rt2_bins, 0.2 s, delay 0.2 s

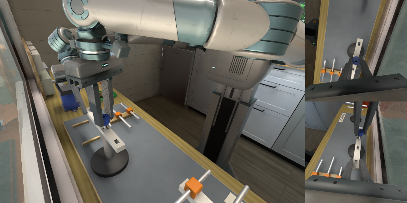R 731 -197 151, 2 63 -78, 100 -4 0, 24. L 737 -70 188, 1 0 -100, 95 33 1, 28. Base. Camera 872 259 436, -61 -62 -49, -73 68 5

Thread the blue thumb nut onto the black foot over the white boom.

0 128 128 128 128 128 128 254 127 128 127 128 128 119 255 128 128 128
